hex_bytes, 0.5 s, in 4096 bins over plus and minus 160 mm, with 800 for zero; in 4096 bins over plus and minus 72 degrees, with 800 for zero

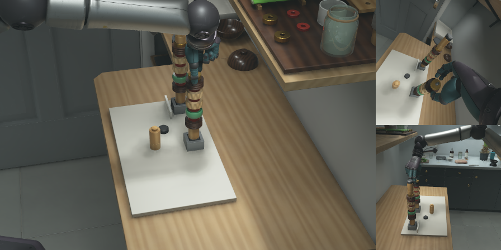R 24 823 1249, 0 100 0, 6 0 100, 41, tips 15 19 124, 24 74 125, 6 75 125, -10 41 66, -21 39 59. Base. Camera 1061, 0 62 79, 100 -1 0

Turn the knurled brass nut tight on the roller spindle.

800800800800800800E398128D77DB7FD77E7F88007857E88017FF7EA8058067F3800800800
